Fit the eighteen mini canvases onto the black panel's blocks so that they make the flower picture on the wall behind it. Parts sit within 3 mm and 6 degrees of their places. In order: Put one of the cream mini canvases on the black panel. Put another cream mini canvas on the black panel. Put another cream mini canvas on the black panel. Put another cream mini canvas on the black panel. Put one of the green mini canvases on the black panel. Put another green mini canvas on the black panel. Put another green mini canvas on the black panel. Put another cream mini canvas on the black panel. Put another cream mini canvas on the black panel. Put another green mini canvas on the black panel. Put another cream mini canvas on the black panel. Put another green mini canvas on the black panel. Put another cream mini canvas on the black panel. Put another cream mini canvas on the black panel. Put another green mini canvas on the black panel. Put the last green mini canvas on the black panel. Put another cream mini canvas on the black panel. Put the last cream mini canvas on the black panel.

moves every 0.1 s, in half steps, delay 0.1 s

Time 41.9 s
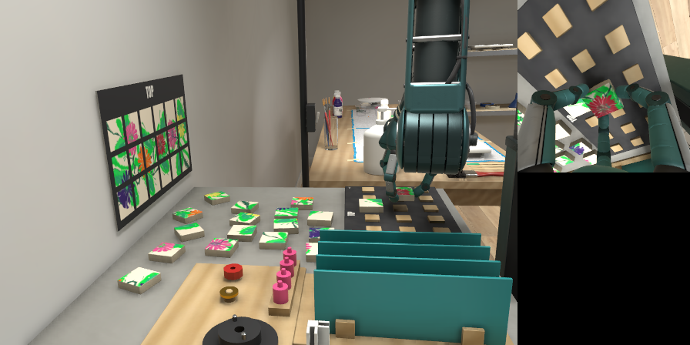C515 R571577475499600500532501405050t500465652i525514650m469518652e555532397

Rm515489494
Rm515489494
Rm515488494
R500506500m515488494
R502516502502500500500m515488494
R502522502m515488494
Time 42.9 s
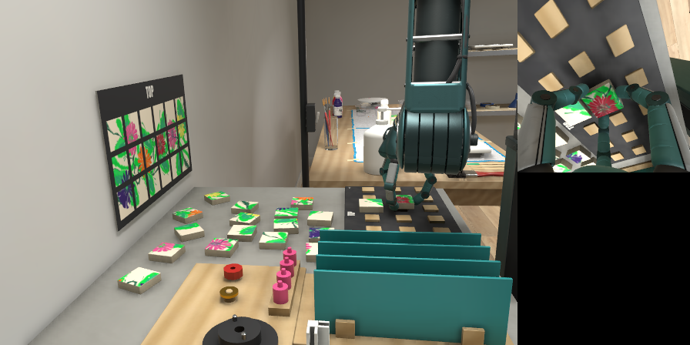C515 R571582476500600501533501406050t500465652i525514650m469518652e555532397

R500506500m515488494
R500506500m515487494
Rm515487494
Rm515487494
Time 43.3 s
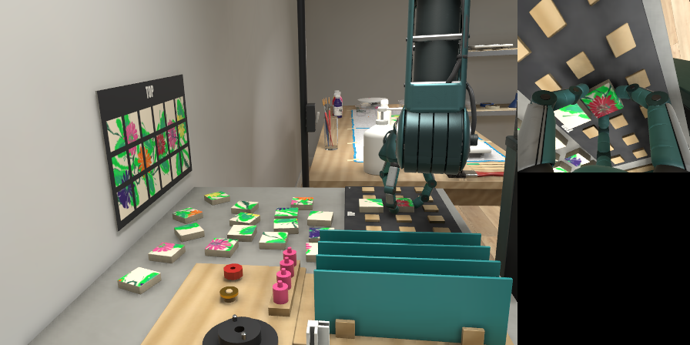C515 R571583476500600501533501406050t500465652i525514650m469518652e555532396

Ri492495497m514487494
Rm515487494
Rt500507499i496498499m508493498
R500498500t500501500i499500500m501500500
R500496500t500499500i501500500m499500500
Rt500499500i501501500m499501500
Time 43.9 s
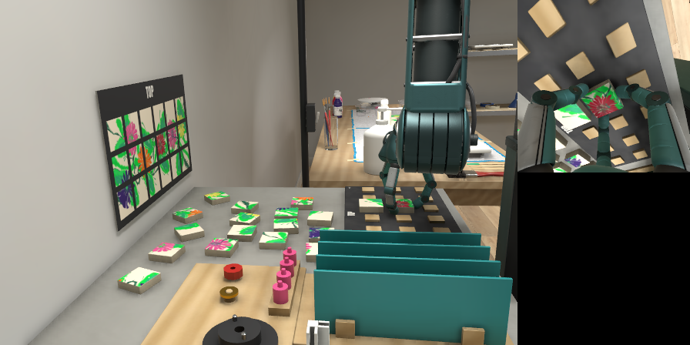C515 R571584476500600501533501406051t500465652i525515651m468518652e555532396

R500492500t500498500i502501500m499501500
R500484500t500497500i503501500m498501500
R496474504500496500500t500496500i503502500m497502500
R486464509500488500500t500498499i504502500m498501499
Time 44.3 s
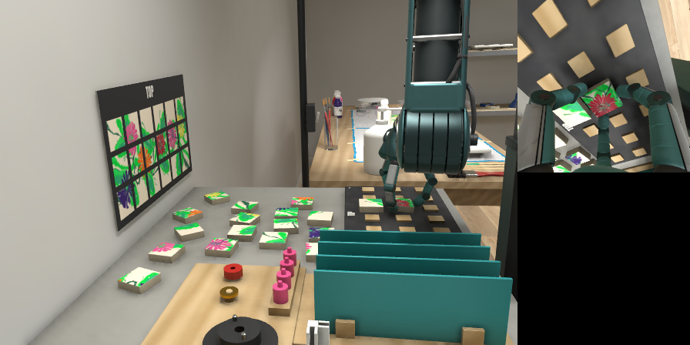C515 R571582476500600501533501406056t500462653i527516651m466520652e555532396

R461462512500472500500t500499500i505503501m499500500
R429468511500456500500i505503501
R400480502500442500500
R375492482498432500500i503502501
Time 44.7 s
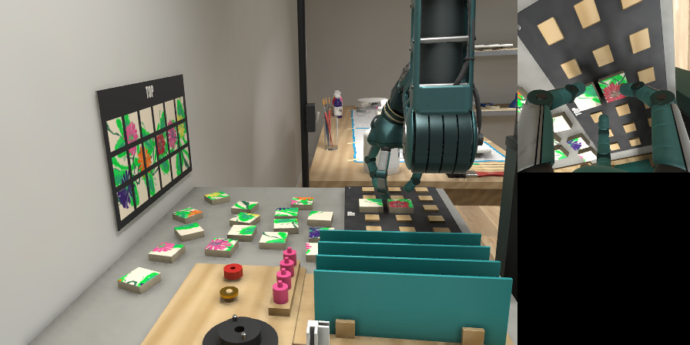C515 R563574478500600502551501414063t500460652i532519652m464521652e559533399

R364498462498426500500
R364502444500426500500
R371502428500426502500
R380500415498426502500
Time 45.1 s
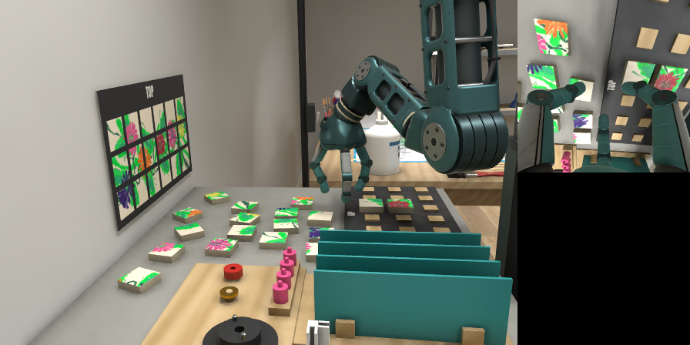C515 R536573471501600501587499451065t500460652i535520653m464521652e569533401

R384500417498424502500
R385502425498422502500
R381504437498422502500
R374508446496422502500
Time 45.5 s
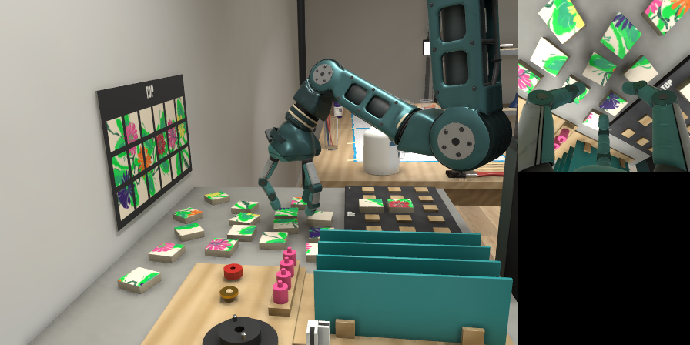C515 R511573455501600502600499505065t500460652i535520653m464521652e572534410

R378516455496426502500
R390526459498432502500
R413528468498446502500
R443520479498464502500
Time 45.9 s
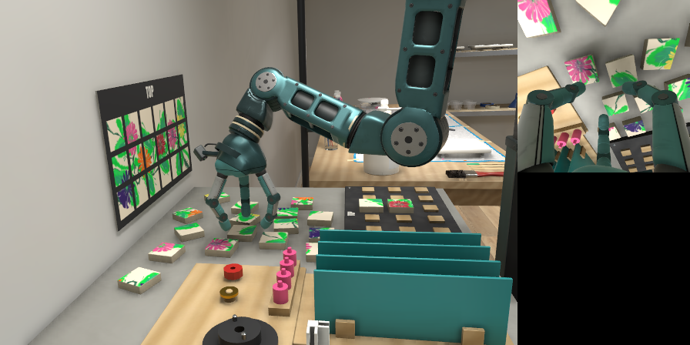C515 R486577445501600501583499556065t500460652i535520653m464521652e556535423

R468512489498482502500
R488508495
hold
hold
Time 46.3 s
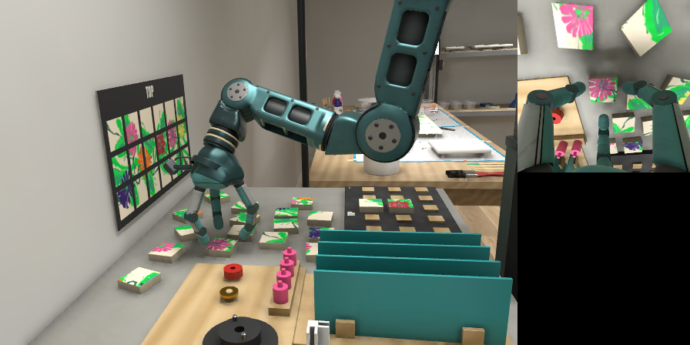C515 R477580441500600500572500569065t500460652i535520653m464521652e549534426

R500500500500500500500
hold
hold
R500510500
R500520500500498500500
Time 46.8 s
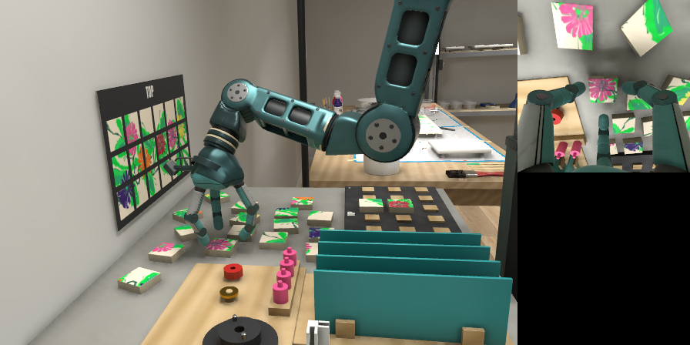C515 R477580442500600500572500569065t500460652i535520653m464521652e549534426

R500524500
R498524500
R498518500
R500512500
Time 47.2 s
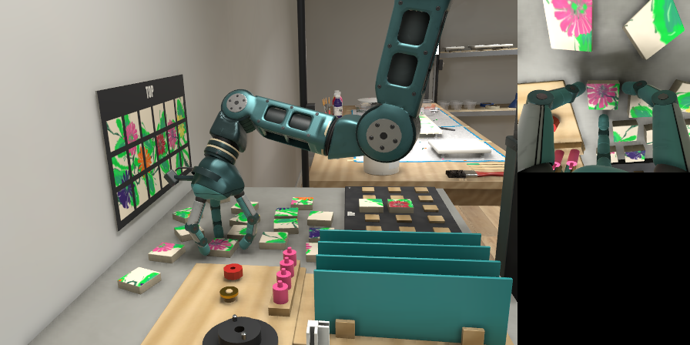C515 R477585441500600500572500570065t500460652i535520653m464521652e549534426

hold
hold
hold
Rt500505500i496497500m504498500
hold
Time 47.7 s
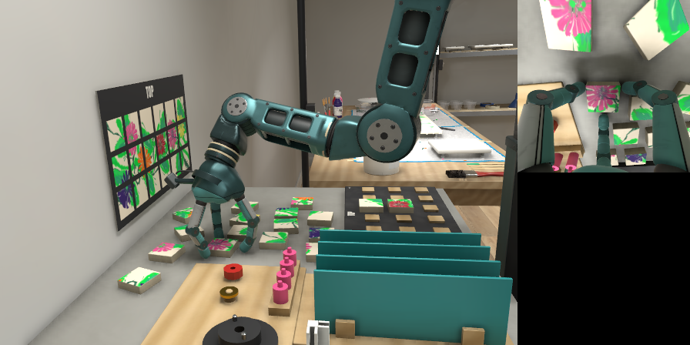C515 R477586442500600500572500570065t500460652i535520653m464521652e549534426

Rt500505500i496497500m504498500
Rt500500499i499500500m504498500
Rt500499500m504498500
Rt500505499i493496498m505497499
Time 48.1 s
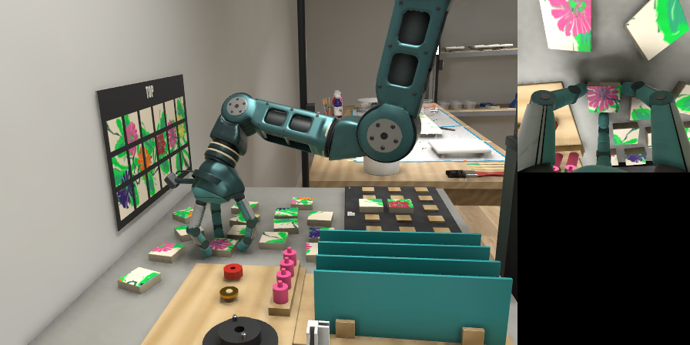C515 R477586442500600500572500570057t500463652i533519653m469518652e549534426

Rt500512498i487492496m510494497
Rt500516495i482490493m514492494
R500494500i483490494m512493495
R500484500
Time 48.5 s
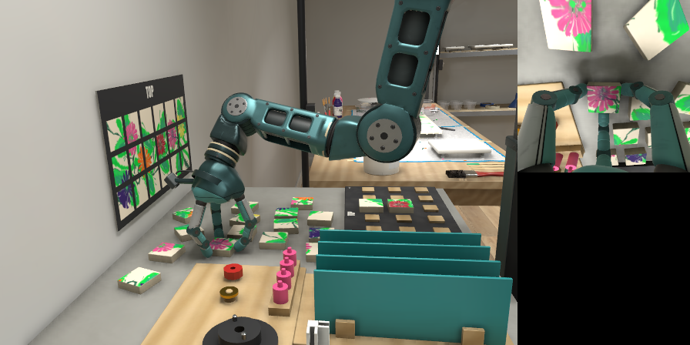C515 R477586442500600500572500570050t500465652i531518652m474515651e549534426

R502472506i483490494m510494496
R505460516
R510454538500498500500
R517456567
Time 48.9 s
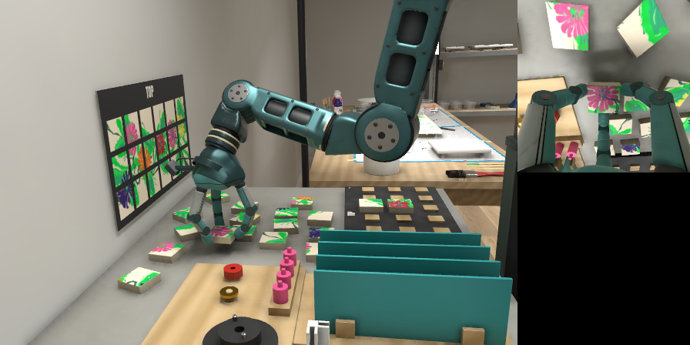C515 R478579444500600500572500570050t500465652i531518652m474515651e549534426

R524464593500496500500
R531474611500496500500
R531482613500496500500
R528486603500496498500
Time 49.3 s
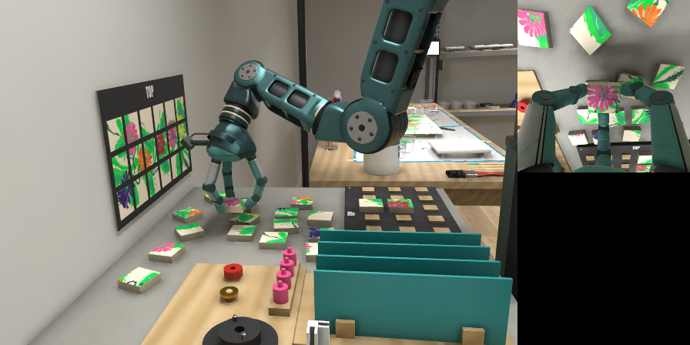C515 R484572464499600500570501572050t500465652i531518652m474515651e545532434

R522490581500496498500
R516494553
R507498526i484489494
R502500508i484489494
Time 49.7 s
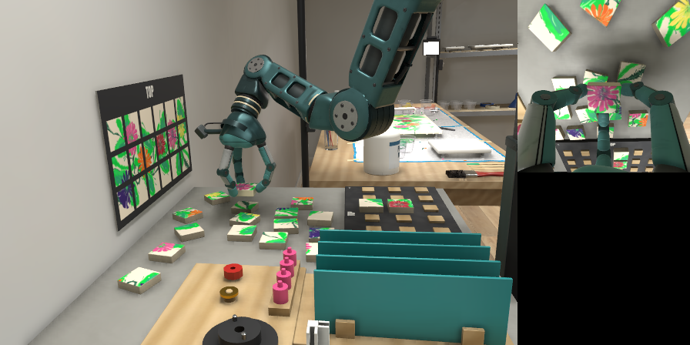C515 R488571480500600500568501573050t500465652i531518652m474515651e542529444

Ri484489494
Ri484489494
Ri484489494
Ri484489494m509494497 B497500500
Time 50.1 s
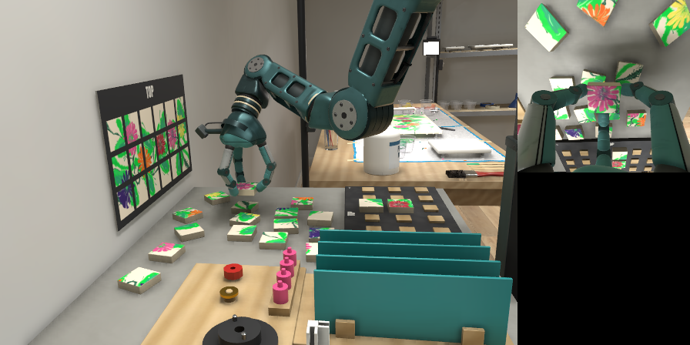C515 R488571480500600500568500573050t500465652i531518652m474515651e542529444

Ri484488494 B490500500
R502498500i484488494 B479500500
Ri484488494 B467500500
Ri484488494 B456500500
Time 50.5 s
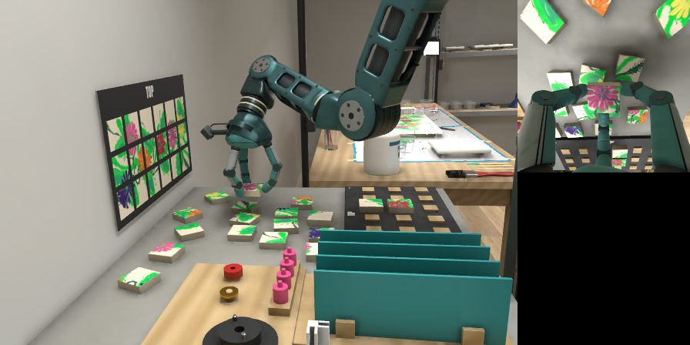C515 R493571479500600500568500573050t500465652i531518652m474515651e546529443

Ri484488494 B448500500
Ri484488494 B441500500
Ri484488494 B436500500
Ri484488494 B434500500
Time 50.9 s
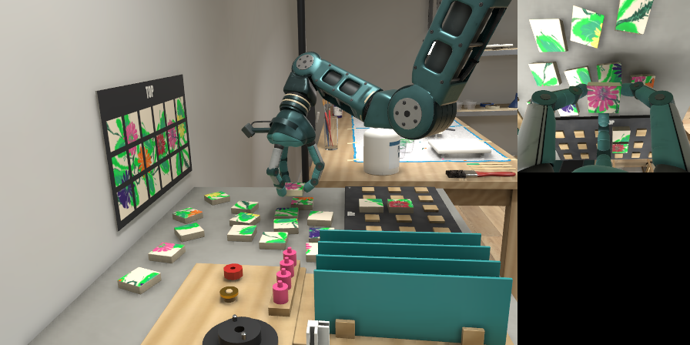C515 R517571475500600500568500573050t500465652i531518652m474515651e567529439

Ri484488494 B433500500
Ri484488494 B434500500
Ri484488494 B437500500
Ri484488494 B443500500
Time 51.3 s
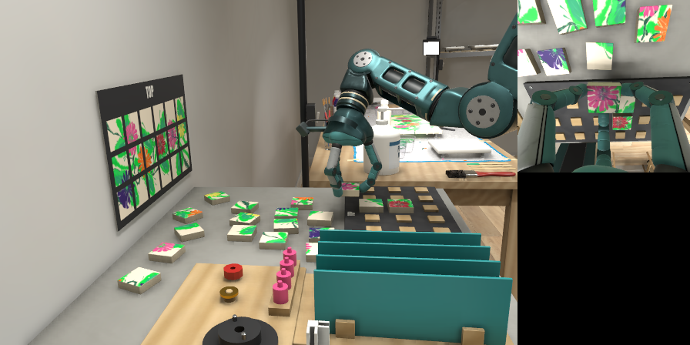C515 R545570469500600500568500573050t500465652i531518652m474515651e595529434

Ri484487494 B451500501
Ri485487494 B460500501
Ri485487494 B470500500
Ri485487494 B481500500
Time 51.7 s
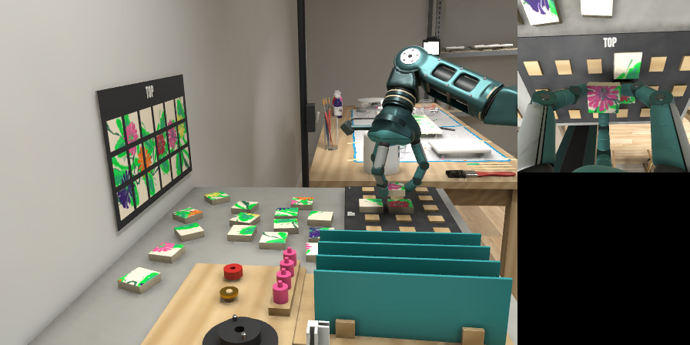C515 R565570465499600500568500573050t500465652i531518652m474515651e616529430

Ri485487494 B492500500
Ri485487494
Ri485487494
Ri485487494
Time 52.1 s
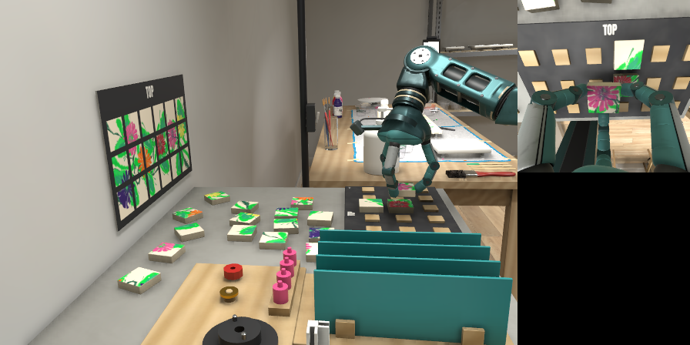C515 R567571464500600500568500573050t500465652i531518652m474515651e621529429

Ri485487494
Ri485487494
Ri485487494
Ri485487494
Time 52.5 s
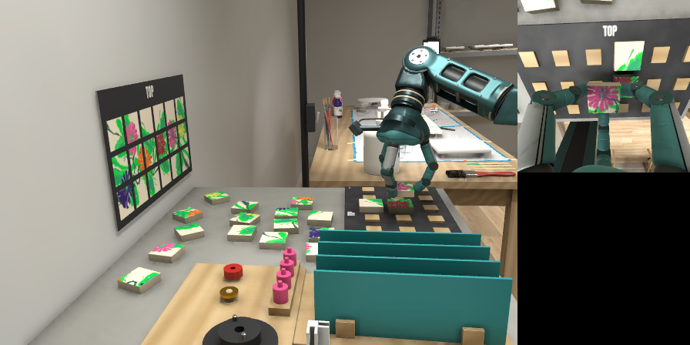C515 R567570464500600500568500573050t500465652i531518652m474515651e621529429

Ri485487494
Ri485487494
R502500502i485486494
R505500512i485486494
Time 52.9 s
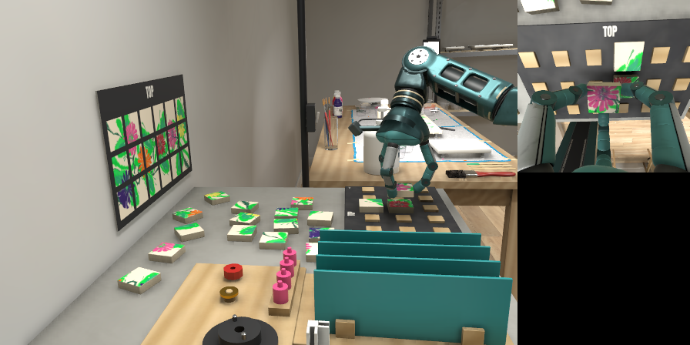C515 R567571465500600500568500573050t500465652i531518652m474515651e621529429

R509502528i485486494
R514506557500498500500i485486494m509494497
R519514579i485486494
R522520591500496500500i485486494m509494497
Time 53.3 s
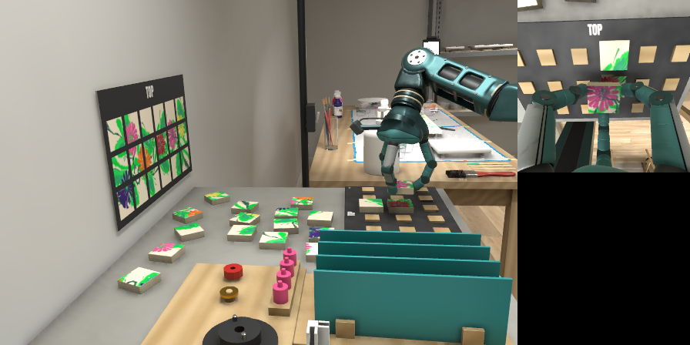C515 R570572473500600500567500574050t500465652i531518652m474515651e620527433

R524524589i485486494
R519520567i485486494m509494497
R510512540502498500500i485486494m509494497
R503506518i485486494m509494497
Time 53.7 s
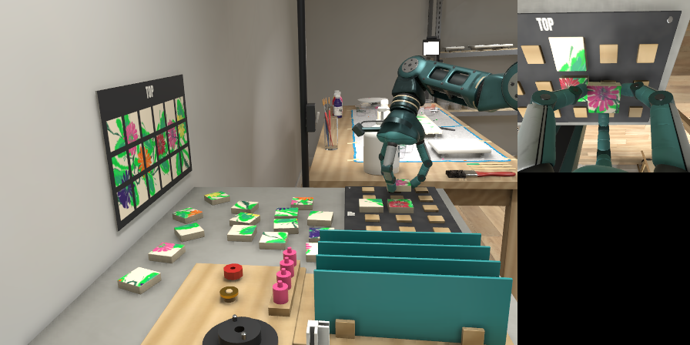C515 R574576489500600499566501575050t500465652i531518652m474515651e619521445

R500504504i485486494m509494497
Ri485486494m509494497
Ri485486494m509494497
Ri485486494m509494497
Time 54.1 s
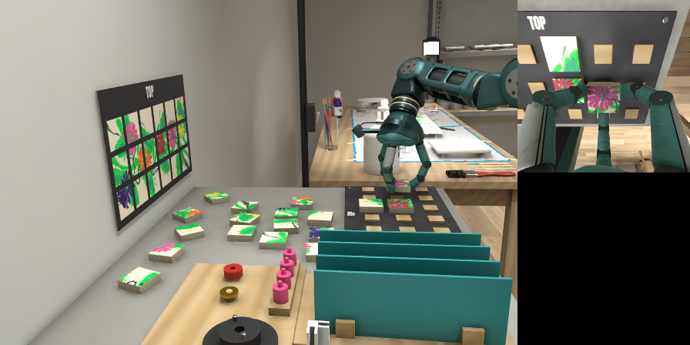C515 R574577491500600500566500575050t500465652i531518652m474515651e618520446

Ri485486494m508494497
R500502500498500500500i485486494
R500510502492498500500i485486494
R500518504488498501500i485486494
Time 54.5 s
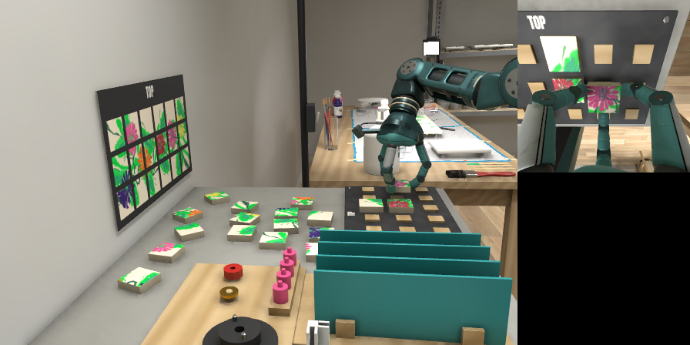C515 R574577491500600499566501575050t500465652i531518652m474515651e618520447

R500520504486498501500i485486494
R500518504488498501500i485486494
R500514502i485485494
R500510500i485485494
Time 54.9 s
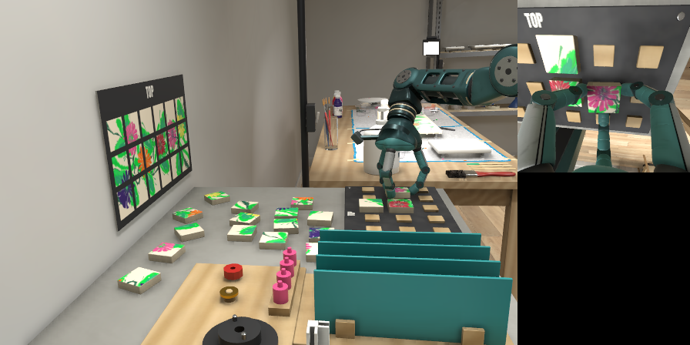C515 R574581491499599490564509576050t500465652i531518652m474515651e617515452

R500506498i485485494
R500504498i485485494
Ri485485494
Ri485485494
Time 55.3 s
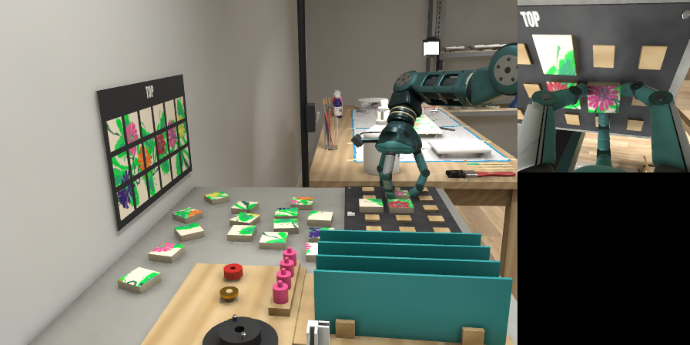C515 R574583491499599490564508576050t500465652i531518652m474515651e616514453

Ri485485494m508495497
Ri485485494m508495497
Rt500510497i488489495m506496497
R502502500t500503499i496496499m502499499
R502502502t500499500i501500500m499500500
R500500502t500499500i501501500m499501500
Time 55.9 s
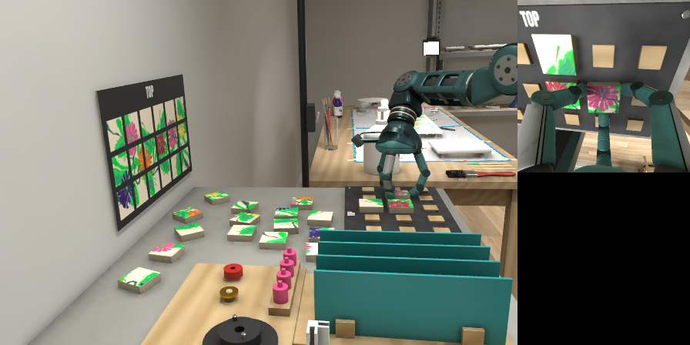C515 R574583491499599490564509576052t500464652i531518652m474515651e617514453

R500498500t500498500i502501500m498501500
R500488500t500498500m498501500
R500478498i501501500
R493462488502498502500t500499500
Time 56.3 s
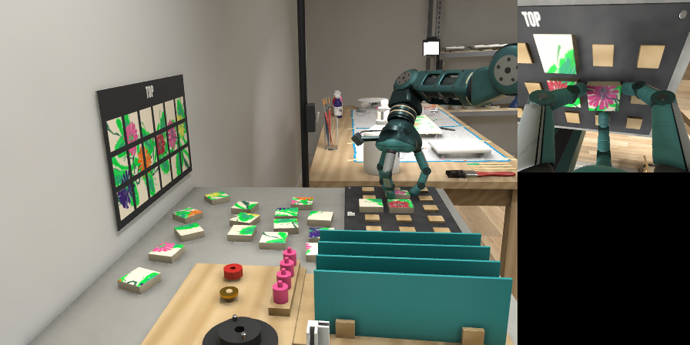C515 R574581491499599490564509576056t500462652i533519652m472516651e617514453

R485452471504496504500m498501500
R472458443508494506500m496502501
R460470418510490510500m496502501
R452482408510486508500m497502501
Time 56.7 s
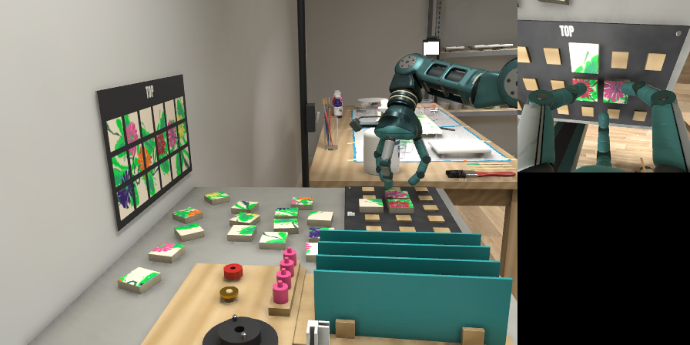C515 R570573483495600494561508579059t500462652i534520652m469518652e618520446

R454492412508482506500
R465498434504484502500
R480500461500488500500
R491500484
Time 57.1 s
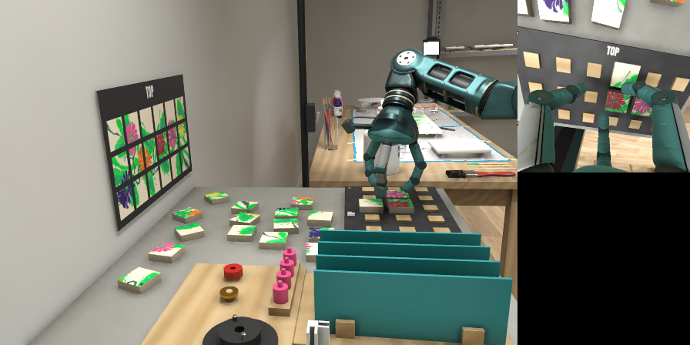C515 R561571467492600499552505585060t500462652i534520652m467519652e617526434

R498500496
hold
hold
B505500500
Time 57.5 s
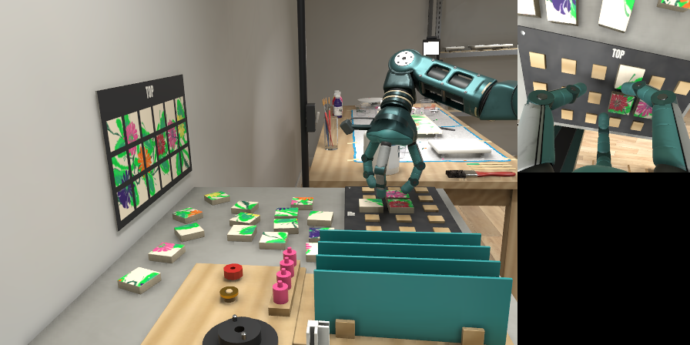C515 R560571466492600498550506586061t500462652i534520652m467519652e617526433

B517500500
B532500500
B541500500
R488506501 B539500500
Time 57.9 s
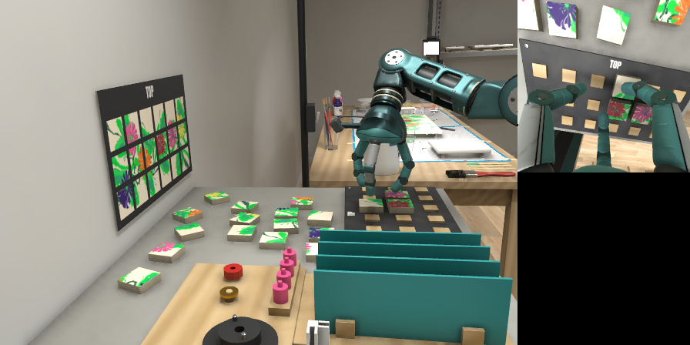C515 R553570467491600498550506586061t500462652i534520652m467519652e610526435

B528500500
hold
hold
hold
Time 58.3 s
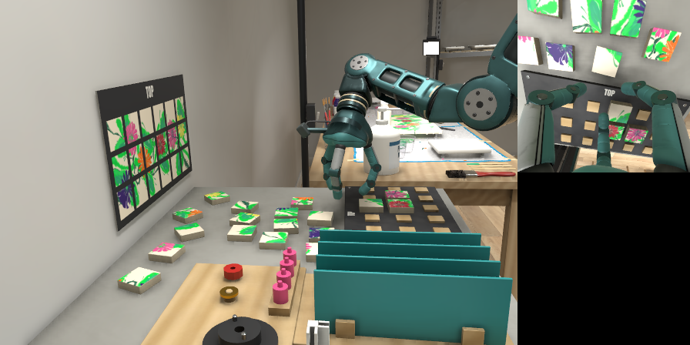C515 R540572470493600498550505586061t500462652i534520652m467519652e598526437

hold
hold
hold
hold
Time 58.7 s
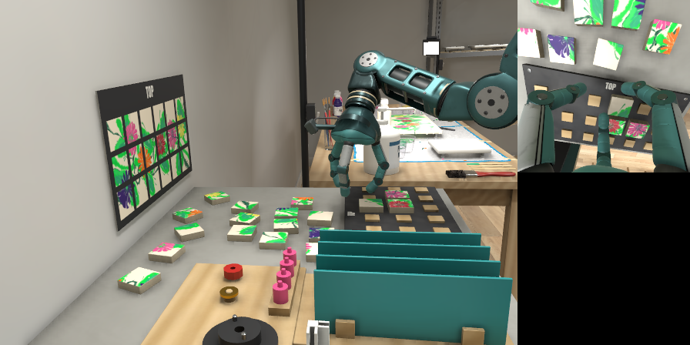C515 R543571469492600498550506586061t500462652i534520652m467519652e599526437

hold
hold
hold
R491502488500496500500
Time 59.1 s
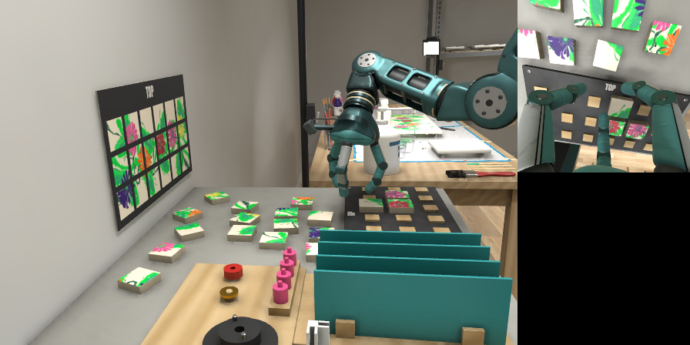C515 R543570469492600498550506586061t500462652i534520652m467519652e598526437

R481504471502492500500
R468502445504486500500
R457502420504478498500
R446508398504468494500
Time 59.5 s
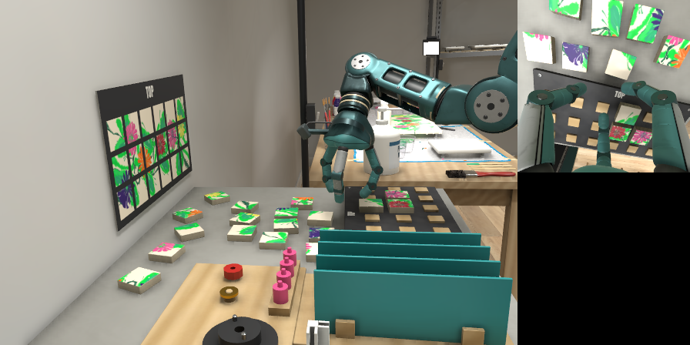C515 R537571461492600499543504590061t500462652i534520652m467519652e598526434

R441518387502462492500
R441530393500462492500
R448536408500468494500
R465530434500478496500
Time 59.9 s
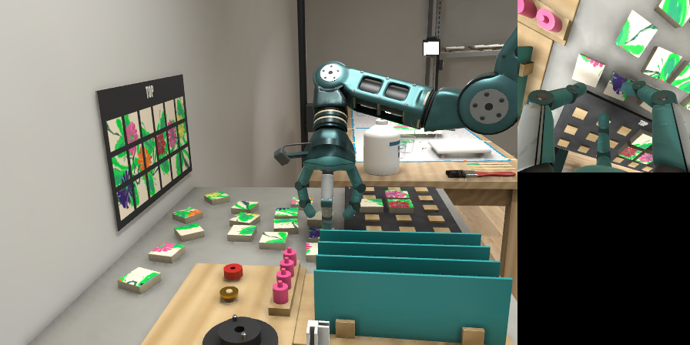C515 R525576438499600500518500598061t500462652i534520652m467519652e589525427

R480520461500486498500
R491512484
hold
R500502500
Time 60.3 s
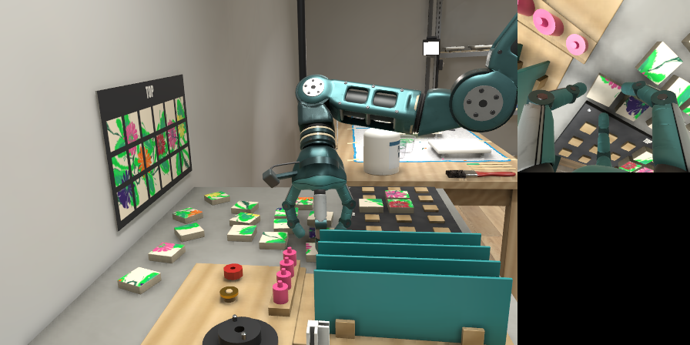C515 R521580431500600500510500600061t500462652i534520652m467519652e584523424

hold
hold
hold
R500508500t500498500i501501500m498501500
R500520498
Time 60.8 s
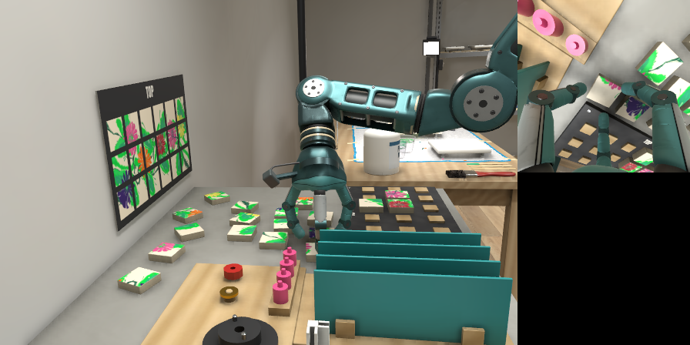C515 R521580431500600500510500600061t500462652i534520652m467519652e584523424

R500524498m498501500
R498522500
R498518500
R500512500
